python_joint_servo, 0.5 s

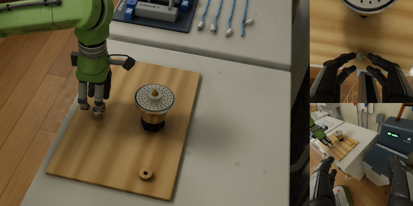R joints 4 8 47 81 95 -129 102, 590 -51 267, 36 70 -61, 85 -52 -10, 126, tips 18 -74 147, 18 74 147, -18 74 147, -18 -74 147. L joints 27 -16 85 36 48 -131 135, 465 391 65, 0 0 -100, 41 -91 0, 25, tips 18 21 147, 18 -21 147, -18 -20 147, -18 21 146. Torso joints 729. Base. Camera 944 -181 807, -34 61 -71, 85 53 5
right.servo_j([0.073, 0.131, 0.819, 1.417, 1.656, -2.257, 1.782])
right.gripper.move(0.126)
right.move_thumb(0.018, -0.074, 0.147)
right.move_index(0.018, 0.074, 0.147)
right.move_middle(-0.018, 0.074, 0.147)
right.move_ring(-0.018, -0.074, 0.147)
left.servo_j([0.467, -0.279, 1.481, 0.620, 0.834, -2.288, 2.360])
left.gripper.move(0.025)
left.move_thumb(0.018, 0.021, 0.147)
left.move_index(0.018, -0.021, 0.147)
left.move_middle(-0.018, -0.020, 0.147)
left.move_ring(-0.018, 0.021, 0.146)
torso.move(0.729)
base.move(0.000, 0.000, 0.000)

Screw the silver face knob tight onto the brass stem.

right.servo_j([0.073, 0.112, 0.830, 1.405, 1.639, -2.235, 1.752])
left.servo_j([0.468, -0.263, 1.385, 0.640, 0.773, -2.193, 2.290])
left.move_thumb(0.018, 0.020, 0.146)
left.move_index(0.018, -0.020, 0.146)
torso.move(0.736)
